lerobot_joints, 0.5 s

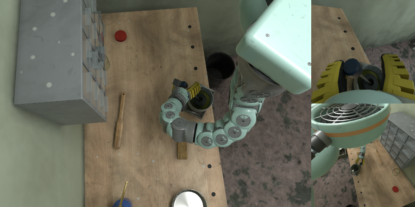R joints 60 -4 -25 23 -108 -34 -102, 225 -148 1051, -88 -11 -46, -35 81 47, 57. Torso joints 872. Camera 565 -49 1980, -20 -16 -97, -64 77 1
{"j1.pos": 60.2, "j2.pos": -4.4, "j3.pos": -24.9, "j4.pos": 23.2, "j5.pos": -107.7, "j6.pos": -34.0, "j7.pos": -102.3, "grip.pos": 66, "t1.pos": 872.2}

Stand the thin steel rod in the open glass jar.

{"j1.pos": 65.4, "j2.pos": -3.8, "j3.pos": -24.7, "j4.pos": 21.4, "j5.pos": -108.2, "j6.pos": -34.2, "j7.pos": -101.8, "grip.pos": 64, "t1.pos": 872.2}
